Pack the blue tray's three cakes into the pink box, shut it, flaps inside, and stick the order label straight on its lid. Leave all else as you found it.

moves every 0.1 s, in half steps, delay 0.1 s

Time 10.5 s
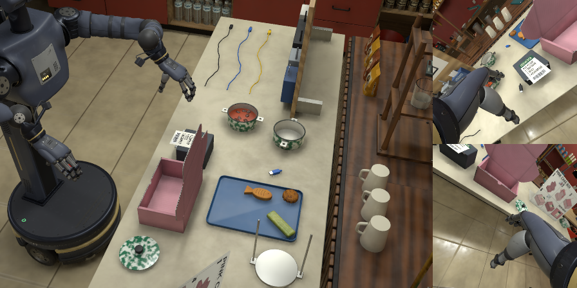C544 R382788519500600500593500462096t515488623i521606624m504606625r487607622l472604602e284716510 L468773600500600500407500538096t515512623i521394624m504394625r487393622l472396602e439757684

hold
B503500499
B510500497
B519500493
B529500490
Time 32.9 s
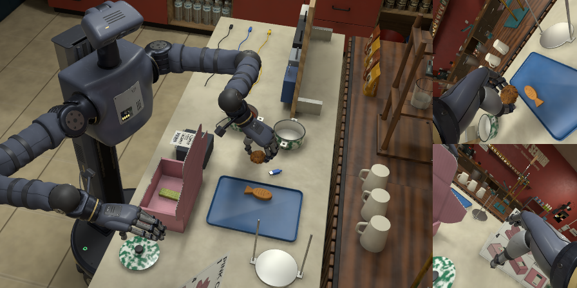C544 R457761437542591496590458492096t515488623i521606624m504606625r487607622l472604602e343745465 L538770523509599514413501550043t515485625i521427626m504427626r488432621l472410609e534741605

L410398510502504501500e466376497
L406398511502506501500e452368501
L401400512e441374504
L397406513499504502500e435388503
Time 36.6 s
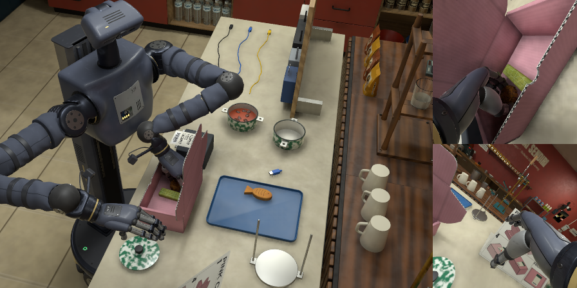C544 R457761437542591496590458492096t515488623i521606624m504606625r487607622l472604602e342744465 L474815528511598513422500563040t514484624i521428625m504429626r488435621l472410609e517741572

L500498500t500501500i500498500m500498500r500498500l500499499
L500496500t500503500i500497500m500497500r500497500l500497499
Lt500504500i500496500m500496500r500495500l500496498
L500492500t500507500i500491500m500489500r500489500l500493497
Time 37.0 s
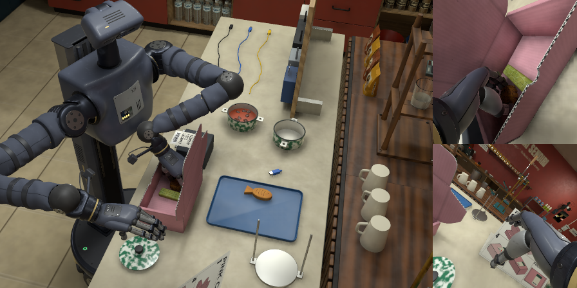C544 R457761437542591496590458492096t515488623i521606624m504606625r487607622l472604602e342744465 L474815528511598513422500563045t515486624i521425626m504426626r488432621l473409609e517741572

L500474500t500508500i500488500m500487500r500485501l500493497
L497454497t500505500i500491500r500487500
L490434485r500490500l499497499
L484418475l499501500
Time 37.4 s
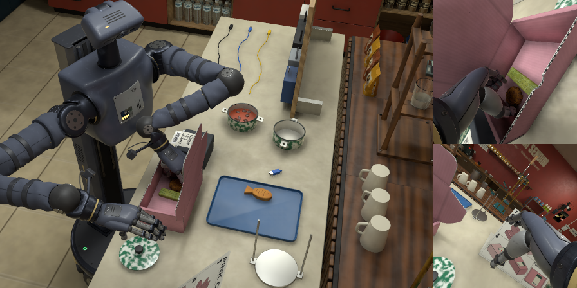C544 R458761437542591496590458492096t515488623i521606624m504606625r487607622l472604602e342744465 L473807527511598513422500563065t514494624i521414626m504414626r488417622l473403606e517738573

L483402485500506500500l500503501e486434506
L485390500501512498500l500504502e481396524
L488380513501518496500t500499500l500504502e477376545
L488374520501524496500l500505502e486398558
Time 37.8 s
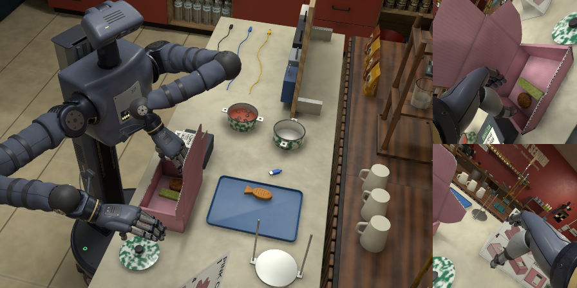C544 R458761436542591496590458492096t515488623i521606624m504606625r487607622l472604602e342744465 L470785525513598513426501568066t515494624i521413626m504413626r488413622l472407608e513723575

L492370521501528496500e496420567
L503372519503528497500e495424578
L519374516504530495500e506444583
L536380512502534494500e521476581
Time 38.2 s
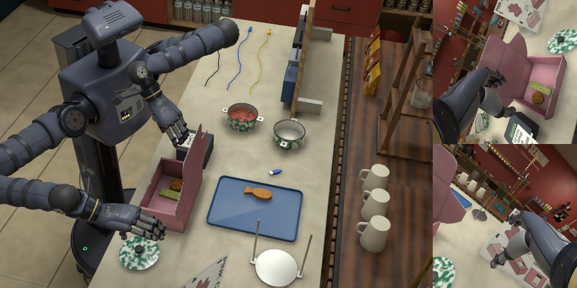C544 R457761437542590496590457492096t515488623i521606624m504606625r487607622l472604602e342744465 L469760529518598511440502580065t515493624i521413626m504413626r488413622l472411609e511702590

L567400506502536494500
L596428500502538494500
L614474494502538494500
L621518492502536492500e564584555
